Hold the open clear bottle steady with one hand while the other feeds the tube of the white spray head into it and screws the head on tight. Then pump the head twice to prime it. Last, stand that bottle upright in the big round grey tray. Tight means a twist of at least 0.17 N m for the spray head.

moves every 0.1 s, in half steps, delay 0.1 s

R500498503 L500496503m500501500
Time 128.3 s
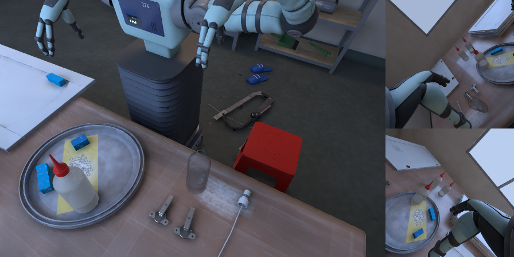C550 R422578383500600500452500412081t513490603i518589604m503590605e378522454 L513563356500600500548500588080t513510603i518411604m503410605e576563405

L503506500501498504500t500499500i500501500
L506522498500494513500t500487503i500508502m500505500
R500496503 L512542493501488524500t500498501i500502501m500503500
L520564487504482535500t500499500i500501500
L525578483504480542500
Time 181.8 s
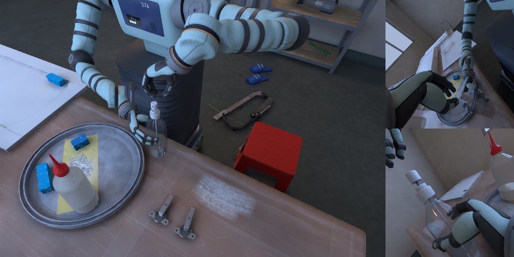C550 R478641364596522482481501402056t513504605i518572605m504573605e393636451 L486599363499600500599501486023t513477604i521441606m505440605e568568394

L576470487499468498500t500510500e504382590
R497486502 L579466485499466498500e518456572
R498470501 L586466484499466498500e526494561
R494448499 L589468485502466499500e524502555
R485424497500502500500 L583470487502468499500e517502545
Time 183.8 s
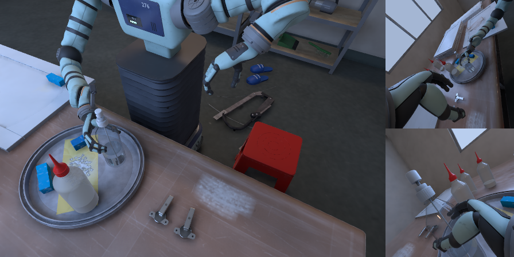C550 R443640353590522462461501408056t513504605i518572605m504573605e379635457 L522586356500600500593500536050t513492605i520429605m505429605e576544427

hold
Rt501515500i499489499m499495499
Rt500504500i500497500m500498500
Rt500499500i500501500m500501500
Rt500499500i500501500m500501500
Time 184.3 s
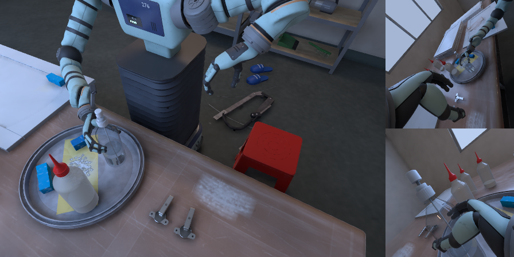C550 R443640354590522462461501408058t513503605i518572605m504574605e379635457 L522586356500600500593500536050t513492605i520429605m505429605e576544427

Rt500499500i500502500m500502500
Rt500499500i500502500m500503500
Rt500494500i500509500m500508500
Rt500489499i500511500m500510500
Rt500492499
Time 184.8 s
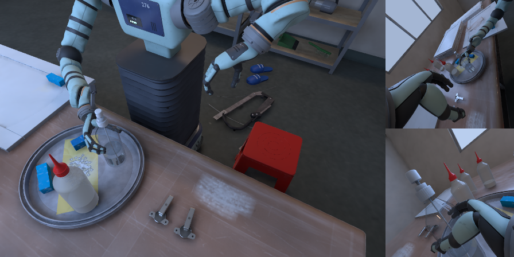C550 R443640353590522462461501408069t513498605i518579606m504580605e379635457 L522586356500600501593500536050t513492605i520429605m505429605e576544427

Rt500497500
R496496505t500501500
R484494509
R469490516
R454484522 L500496503
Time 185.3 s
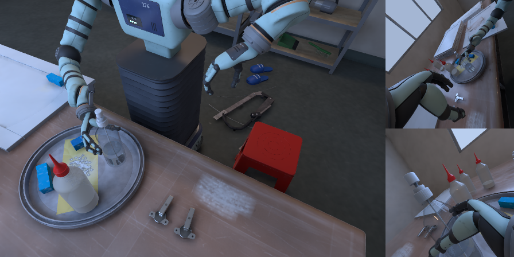C550 R441640354590522462461501408081t513492604i518585605m504586605e377635457 L522586356500600501593500536050t513492605i520429605m505429605e576544427

R443478528
R444468538
R450456546
R459448549
R468448547
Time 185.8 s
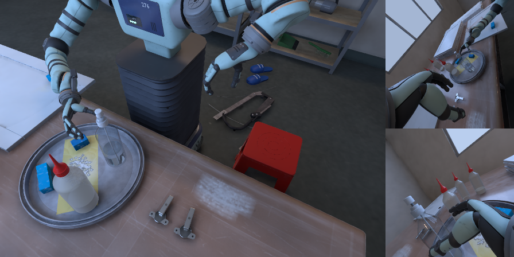C550 R426631364590522462461502408080t513493604i518585605m504586605e363631466 L522586356500600501593500536050t513492605i520429605m505429605e576544427

R478458537
R487472523
R494486512
hold
hold
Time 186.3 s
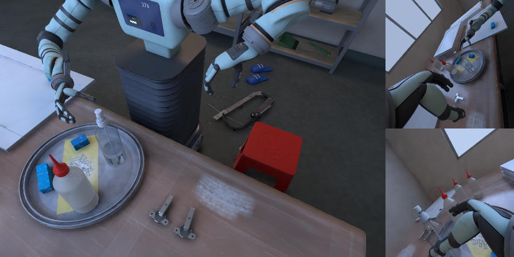C550 R422624371590522462461502408080t513493604i518585605m504586605e356628472 L522586356500600501593500536050t513492605i520429605m505429605e576544427

hold
R500496503
hold
hold
hold
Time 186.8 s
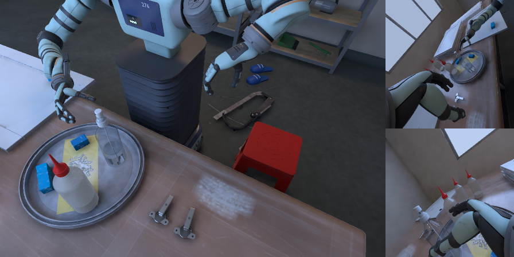C550 R422624371590522462461501408080t513493604i518585605m504586605e356628472 L522586356500600500593500536050t513492605i520429605m505429605e576544427

hold
hold
hold
hold
hold
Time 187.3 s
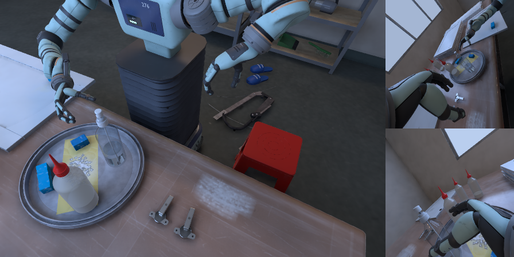C550 R422624371590522462461501408080t513493604i518585605m504586605e356628472 L522586356500600501593500536050t513492605i520429605m505429605e576544427

hold
hold
hold
hold
hold
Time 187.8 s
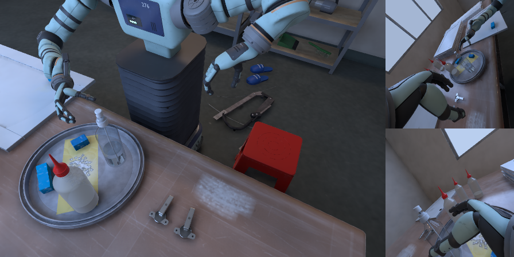C550 R422624371590522462461501408080t513493604i518585605m504586605e356628472 L522586356500600501593500536050t513492605i520429605m505429605e576544427

done
